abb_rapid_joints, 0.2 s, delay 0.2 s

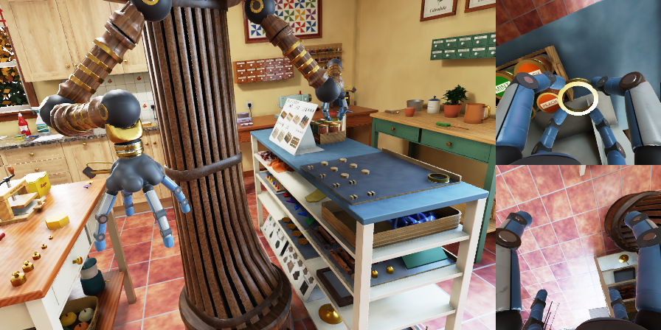R joints -62 -48 69 123 45 -98 -81, 376 -507 155, 0 0 -100, 0 100 0, 195, tips 0 -110 179, 109 0 179, 0 109 179, -109 0 179. L joints 32 37 79 103 -37 -107 55, 106 777 169, 1 -1 -100, 100 -7 1, 67, tips 0 43 179, 44 0 178, 0 -44 179, -43 0 179. Torso joints 643. Base. Camera 1030 -733 505, -71 62 -33, 68 73 -9
T_ROB_R: MoveAbsJ [-62.0,-48.4,69.1,122.5,45.0,-97.5,-80.7], vmax, fine, tool0;
T_ROB_R: g_MoveTo 195.4;
T_ROB_R: Set_thumb [0.0,-109.6,178.9];
T_ROB_R: Set_index [109.4,0.0,179.0];
T_ROB_R: Set_middle [0.0,109.4,179.0];
T_ROB_R: Set_ring [-109.4,0.0,179.0];
T_ROB_L: MoveAbsJ [32.0,36.6,79.4,102.9,-37.4,-107.4,55.0], vmax, fine, tool0;
T_ROB_L: g_MoveTo 67.2;
T_ROB_L: Set_thumb [0.0,43.3,179.1];
T_ROB_L: Set_index [44.2,0.3,178.5];
T_ROB_L: Set_middle [0.3,-43.5,178.9];
T_ROB_L: Set_ring [-42.9,-0.4,178.8];
Set_torso [642.5];
Set_base [0.0,0.0,0.0];

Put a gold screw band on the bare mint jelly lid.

T_ROB_R: MoveAbsJ [-62.1,-48.4,69.2,122.5,44.9,-97.6,-80.6], vmax, fine, tool0;
T_ROB_L: MoveAbsJ [48.7,41.9,75.5,96.8,-41.7,-104.6,57.6], vmax, fine, tool0;
T_ROB_L: g_MoveTo 52.2;
T_ROB_L: Set_thumb [0.0,34.1,176.2];
T_ROB_L: Set_index [33.0,0.2,175.1];
T_ROB_L: Set_middle [0.1,-30.3,174.4];
T_ROB_L: Set_ring [-31.0,-0.4,175.0];
Set_base [0.0,-0.1,0.0];
